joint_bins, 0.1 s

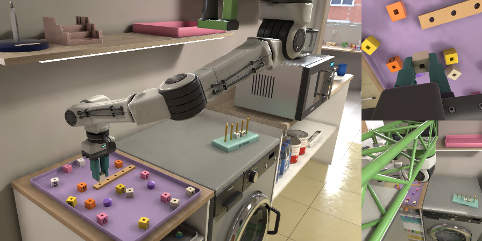R joints -86 72 101 70 -76 -74 10, 707 384 86, 0 0 -100, 3 -100 0, 23. Torso joints 579. Base. Camera -88 896 624, 62 -70 -35, -74 -67 3

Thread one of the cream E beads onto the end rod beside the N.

127 132 134 145 128 128 122 39 128 128 128 128
